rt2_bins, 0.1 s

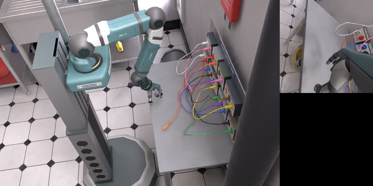R 350 59 50, 5 -36 -93, 72 66 -21, 46, tips 15 5 122, 15 89 123, 7 44 74. Camera 326 -975 1359, -4 64 -76, 99 -9 -13

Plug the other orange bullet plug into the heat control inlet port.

0 126 128 128 134 128 115 133 128 128 128 128 128 128 128 128 128
